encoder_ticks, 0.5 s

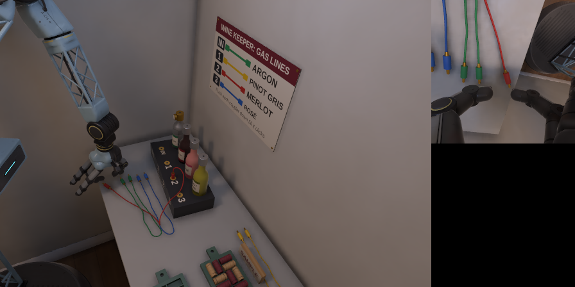R joints -71 49 -25 128 -104 -25 -58, 355 371 49, -8 4 -100, -79 -61 4, 30, tips 0 -30 158, 30 124 157, 0 23 159, -30 124 157. Torso joints 601. Base. Camera 677 -432 942, 10 76 -64, 99 -3 12
1243,2610,1766,3505,860,1769,1387,30,0,-30,158,30,124,157,0,23,159,-30,124,157,601,0,0,2048

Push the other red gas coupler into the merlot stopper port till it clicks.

1296,2626,1820,3512,889,1817,1170,21,0,-23,156,30,122,159,0,16,157,-30,122,159,601,0,0,2048
